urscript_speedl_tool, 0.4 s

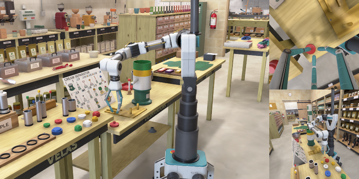R -119 680 1763, 1 100 1, 100 -1 -9, 30, tips 0 -21 199, 19 11 200, -19 11 200. Base. Camera 773, 0 29 96, 100 0 0

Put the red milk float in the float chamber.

speedl(in_tool([-0.036, -0.011, 0.062, 0.00, 0.00, -0.01]), a=5)
rq_move(211)
set_thumb([0.000, 0.000, 0.000])
set_index([0.000, 0.000, 0.000])
set_middle([0.000, 0.000, 0.000])
set_base([0.000, 0.000, 0.000])
